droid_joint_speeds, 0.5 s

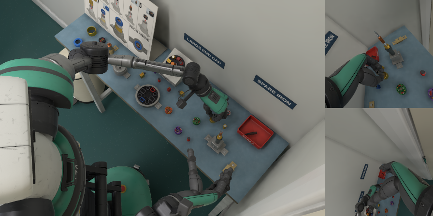R joints 17 13 -20 139 22 -83 110, 436 -10 378, 34 92 -22, 80 -40 -44, 96, tips 15 -12 123, 21 106 124, 4 106 125, -13 107 122, -28 104 102. L joints 25 44 -31 89 63 -53 -22, 525 240 68, 4 -3 -100, -79 61 -5, 4, tips 16 -36 124, 24 -54 125, 6 -56 125, -10 -40 61, -21 -39 55. Torso joints 389. Base. Camera 320 -202 1166, 2 41 -91, 99 -11 -3

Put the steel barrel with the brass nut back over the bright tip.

[0.00, 0.00, 0.00, 0.00, 0.00, 0.00, 0.00, 0.00, 0.000, 0.000, 0.000, 0.000, 0.000, 0.000, 0.000, 0.000, 0.000, 0.000, 0.000, 0.000, 0.000, 0.000, 0.000, 0.37, -0.03, -0.01, -0.07, 0.47, -0.53, -0.62, 1.00, 0.000, 0.000, 0.000, 0.000, 0.000, 0.000, 0.000, 0.000, 0.000, 0.000, -0.002, -0.006, -0.002, -0.003, -0.006, 0.000, 0.000, 0.000, 0.000]
